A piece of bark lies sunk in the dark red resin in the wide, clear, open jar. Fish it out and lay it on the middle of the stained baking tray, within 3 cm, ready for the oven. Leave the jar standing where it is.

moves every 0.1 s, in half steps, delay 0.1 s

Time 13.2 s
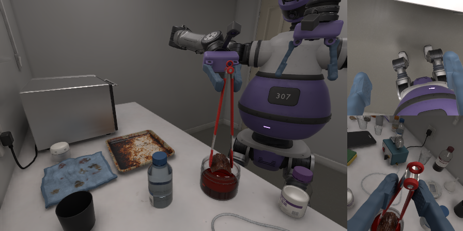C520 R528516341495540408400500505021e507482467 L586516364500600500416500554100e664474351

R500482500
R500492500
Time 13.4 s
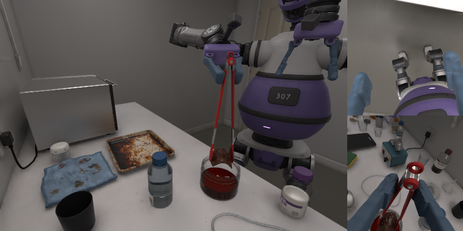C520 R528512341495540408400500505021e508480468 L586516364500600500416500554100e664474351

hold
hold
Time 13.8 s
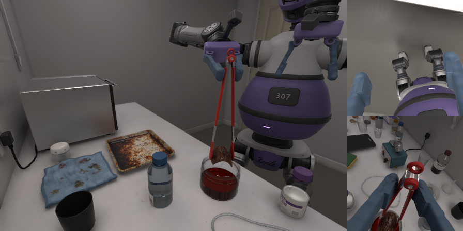C520 R528511341495540408400500505021e508479468 L586516364500600500416500554100e664474351

hold
hold
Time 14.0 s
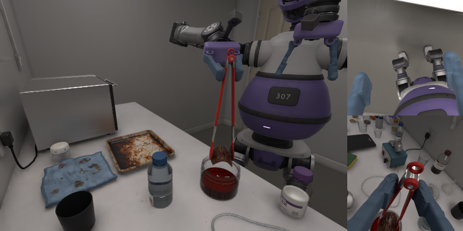C520 R528511341495540408400500505021e508479468 L586516364500600500416500554100e664474351

hold
hold
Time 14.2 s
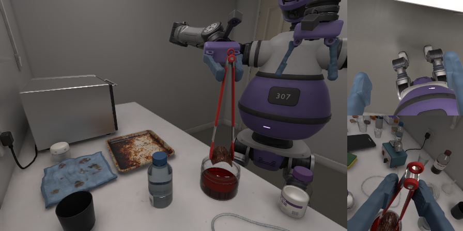C520 R528511341495540408400500505021e508479468 L586516364500600500416500554100e664474351

hold
hold
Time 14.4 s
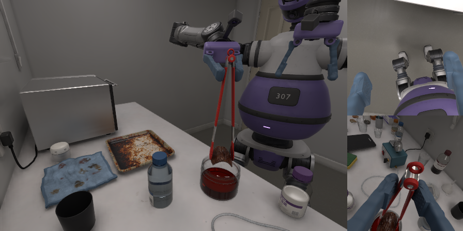C520 R528511341495540408400500505021e508479468 L586516364500600500416500554100e664474351

hold
hold
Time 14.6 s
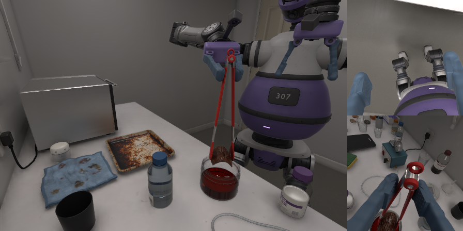C520 R528511341495540408400500505021e508479468 L586516364500600500416500554100e664474351

hold
R481498511503502500500
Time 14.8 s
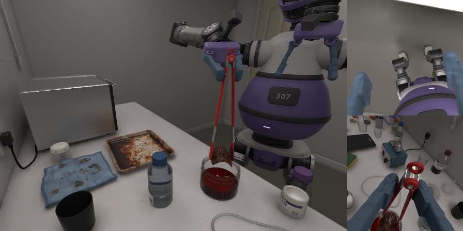C520 R528511341495540408400500505021e508479468 L586516364500600500416500554100e664474351

R457496522506506499500
R436494536506508499500e494482541
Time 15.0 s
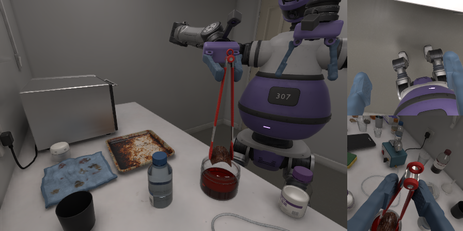C520 R527511341495540409400500505021e508479469 L586516364500600500416500554100e664474351

R426494546504510501500e492486549
R419496556504510501500e489496560
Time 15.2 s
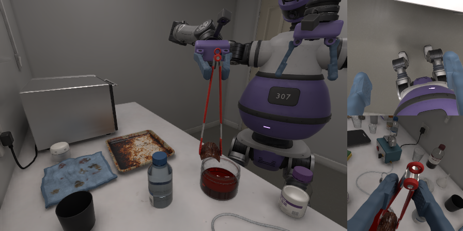C520 R519511346492543410400500509021e507477473 L586516364500600500416500554100e664474351

R416498562502510501500e488506564
R415500563500510500500e490510565
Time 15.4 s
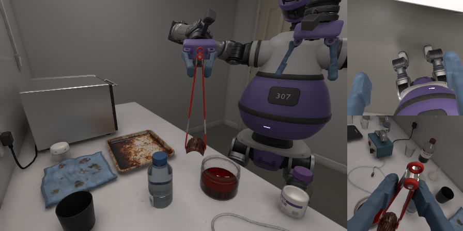C520 R511510352488544411401500513021e506477480 L586516364500600500416500554100e664474351

R415502563500512500500e492514562
R414506562500512500500e494514559
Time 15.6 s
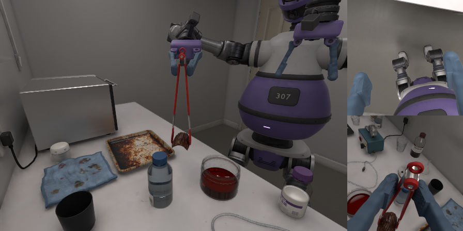C520 R501510359485544412401500516021e504478487 L586516364500600500416500554100e664474351

R415514563500512500500
R416522562500512500500
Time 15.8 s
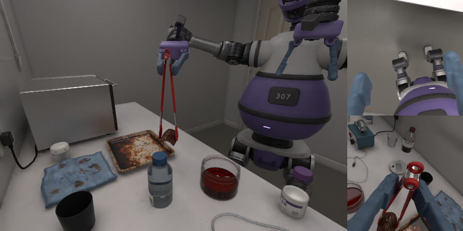C520 R494511364482544412402499520021e504479494 L586516364500600500416500554100e664474351

R420530560500510500500
R427542555500510500500
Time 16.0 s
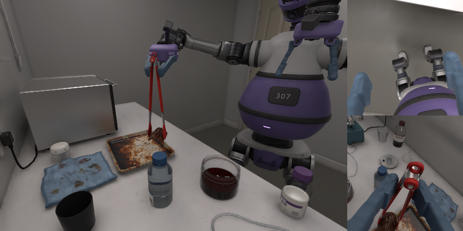C520 R482513373477544413403500525021e503482500 L586516364500600500416500554100e664474351

R433554550500510500500e501522531
R446558539500508500500e500522520
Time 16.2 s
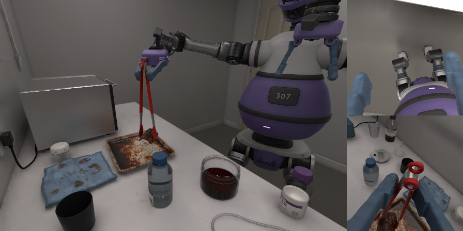C520 R474518379474544414404500529021e503486505 L586516364500600500416500554100e664474351

R462554529500506500500e497532513
R475544519
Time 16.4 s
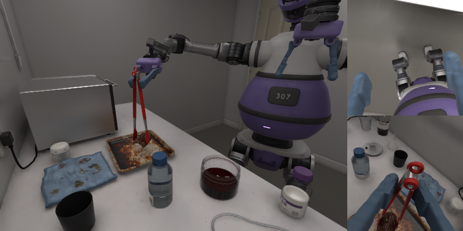C520 R468525384471544415405500532021e503488507 L586516364500600500416500554100e664474351

R487532510500502500500
R496518505
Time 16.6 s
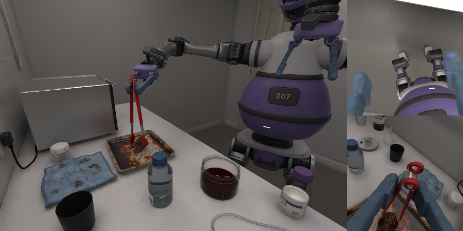C520 R465529386470544415406500533021e503491508 L586516364500600500416500554100e664474351

R500508500
R500504500
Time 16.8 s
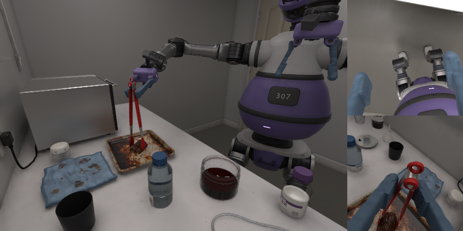C520 R464532386470544415406500533021e503492508 L586516364500600500416500554100e664474351

hold
hold
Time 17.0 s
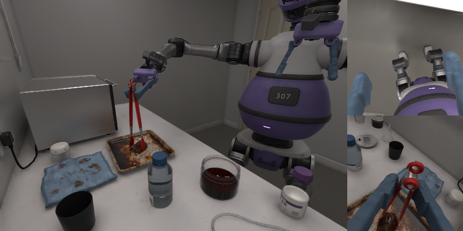C520 R464533386470544415406500533021e503492508 L586516364500600500416500554100e664474351

R500502500500500500510
hold
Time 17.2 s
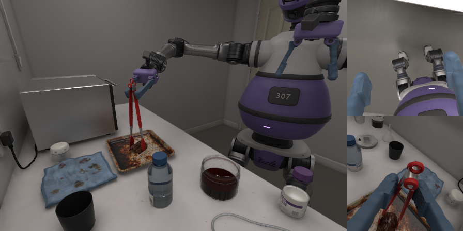C520 R464533386470544415406500533021e503492508 L586516364500600500416500554100e664474351

R500500500
hold
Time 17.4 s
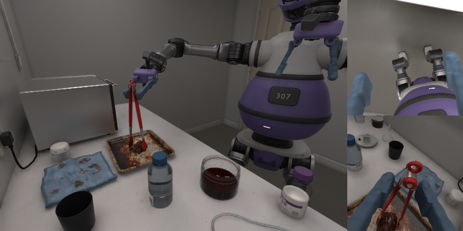C520 R464533386470544415406500533031e503492508 L586516364500600500416500554100e664474351

hold
R500500500500500500491
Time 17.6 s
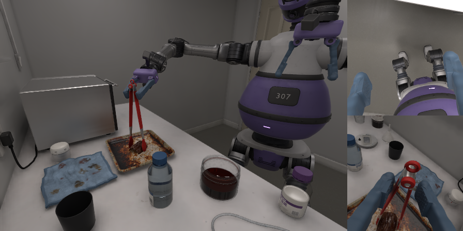C520 R464533386470544415406500533031e503492508 L586516364500600500416500554100e664474351

hold
hold
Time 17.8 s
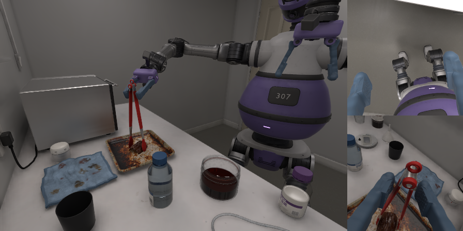C520 R464533386470544415406500533030e503492508 L586516364500600500416500554100e664474351

hold
hold
R500486500
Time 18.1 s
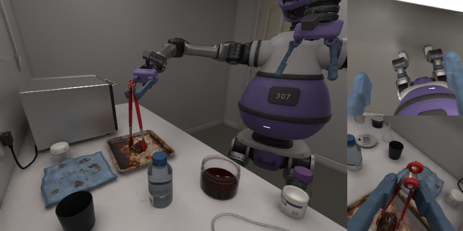C520 R464533386470544415406499533023e503492508 L586516364500600500416500554100e664474351

R500470500
R503456500
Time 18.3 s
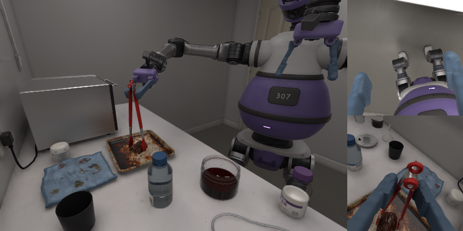C520 R464533386470544416406499533023e503492508 L586516364500600500416500554100e664474351

R502452501
R500462500
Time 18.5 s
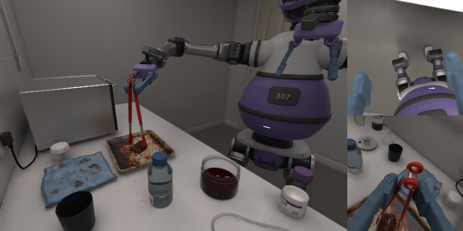C520 R464529386470544416406499533023e503491509 L586516364500600500416500554100e664474351

R500476500
R500488500
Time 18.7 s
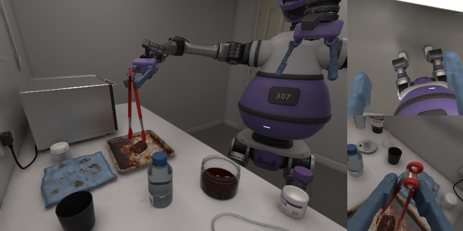C520 R464523386470544416406499533023e503490509 L586516364500600500416500554100e664474351

hold
hold
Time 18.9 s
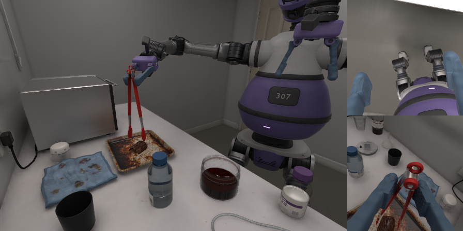C520 R464522386470544416406500533023e503490510 L586516364500600500416500554100e664474351

hold
R514494518500496500500
